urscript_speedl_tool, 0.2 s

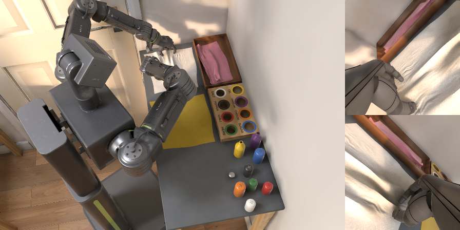R -74 1299 960, 0 100 1, 99 0 15, 7, tips 13 25 104, 13 53 105, 6 36 62, -8 34 55, -18 33 50. L -104 1299 1154, -1 100 6, -98 0 -20, 29, tips 13 -12 104, 13 -71 105, 5 -37 62, -8 -34 55, -18 -33 50. Base. Camera 1311, -5 85 52, 100 6 0

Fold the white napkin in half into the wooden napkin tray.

speedl(in_tool([-0.001, 0.004, -0.006, 0.00, 0.00, 0.00]), a=5) # right
rq_move(168) # right
set_thumb([0.003, -0.023, -0.006]) # right
set_index([0.002, 0.015, -0.003]) # right
set_middle([0.000, 0.000, 0.000]) # right
set_ring([0.000, 0.000, 0.000]) # right
set_little([0.000, 0.000, 0.000]) # right
speedl(in_tool([-0.001, 0.002, -0.009, 0.00, 0.00, 0.00]), a=5) # left
rq_move(149) # left
set_thumb([0.000, 0.006, 0.000]) # left
set_index([0.000, 0.000, 0.000]) # left
set_middle([0.000, 0.000, 0.000]) # left
set_ring([0.000, 0.000, 0.000]) # left
set_little([0.000, 0.000, 0.000]) # left
set_base([0.000, 0.000, 0.00])
